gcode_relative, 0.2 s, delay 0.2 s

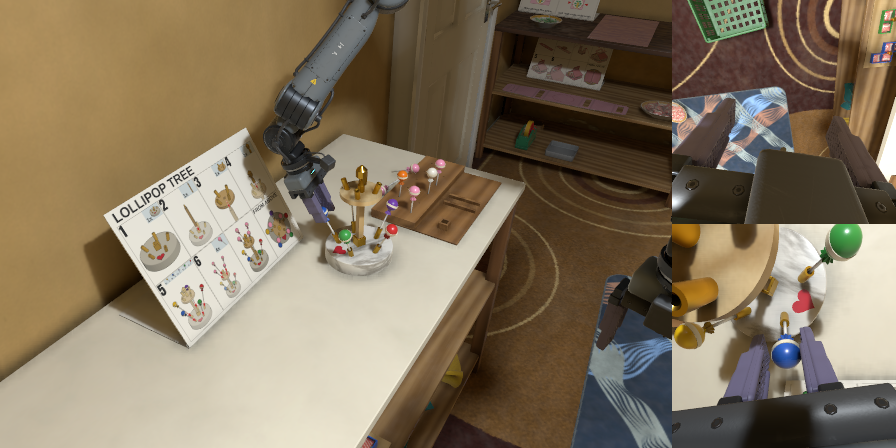R 416 -430 118, -26 31 -91, 91 39 -13, 33. L 534 285 308, 0 0 -100, 0 -100 0, 94. Base. Camera 1113 354 814, -56 -60 -57, -73 68 1

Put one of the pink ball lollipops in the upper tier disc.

T1 G91 G1 X2.1 Y-3.9 Z9.6 A-0.2 B0.1 C-0.5 S39.9
